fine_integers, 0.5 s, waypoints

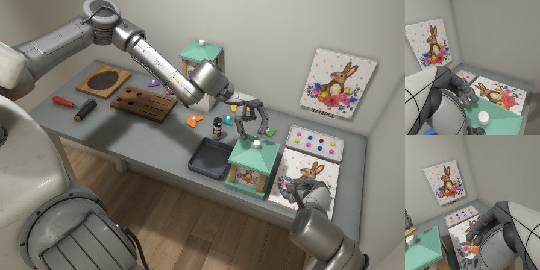R 571 -329 209, 26 70 -67, 94 -34 0, 30, tips 15 27 134, 25 74 135, 6 74 135, -11 74 131. L 659 -131 217, -14 -45 -88, -95 32 -1, 44, tips 14 -21 134, 25 -81 136, 7 -81 136, -11 -43 71. Base. Camera 38 -484 892, 52 48 -71, 69 -72 3
57119,-32922,20883,-20561,-14398,-9161,3031,1475,2735,13413,2465,7364,13511,637,7407,13493,-1121,7416,13136,65892,-13087,21677,15790,-22115,4159,4364,1373,-2097,13391,2549,-8088,13554,709,-8072,13557,-1074,-4349,7115,0,0,0

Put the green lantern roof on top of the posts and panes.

57143,-32800,20925,-20579,-14420,-9145,3028,1434,2744,13413,2459,7329,13534,637,7363,13538,-1124,7409,13138,65726,-5334,23824,17371,-18646,6508,6845,1177,-917,13394,2551,-9285,13555,712,-9274,13561,-1095,-4414,7104,1,-7,-6
